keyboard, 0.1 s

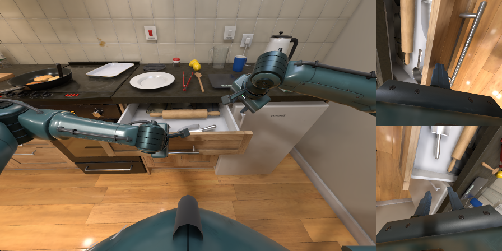R 195 260 414, 8 80 60, -60 -44 67, 40. L -93 386 343, -1 77 64, 1 64 -77, 0. Base. Head 0 41. Camera 473, 0 66 75, 100 0 0

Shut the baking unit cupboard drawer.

R> a8 f5 w7 i1 q3 l2
